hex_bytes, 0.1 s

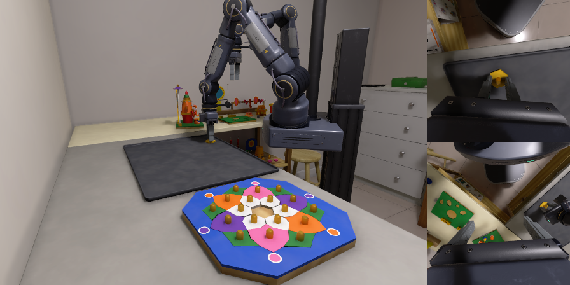R 108 23 1302, 0 100 0, -30 0 -95, 110. L -21 279 1069, 0 100 0, 23 0 -97, 28. Base. Camera 304, -1 27 96, 100 2 0

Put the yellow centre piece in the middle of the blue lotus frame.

800800800800800800000806804809800800800FF7800800800
